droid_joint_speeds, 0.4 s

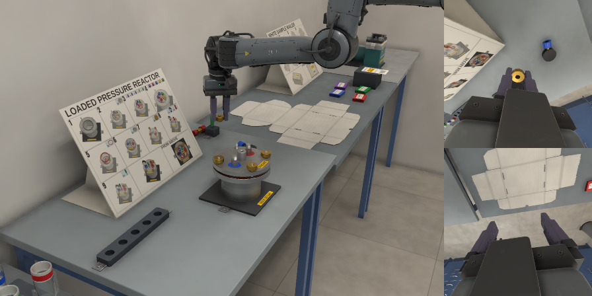R joints -40 12 -7 138 32 -98 -18, 200 -270 1099, 0 0 -100, 0 -100 0, 94. L joints -1 3 -1 88 -38 -85 -14, 404 211 964, 1 0 -100, -80 -60 0, 26. Torso joints 727. Base. Camera -233 1426 1510, 41 -80 -43, -89 -46 1

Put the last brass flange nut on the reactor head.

[0.00, 0.00, 0.00, 0.00, 0.00, 0.00, 0.00, 0.00, -0.39, -0.14, 0.26, 0.54, 0.63, -0.17, 0.84, 1.00, 0.000, 0.000, 0.000, 0.000]
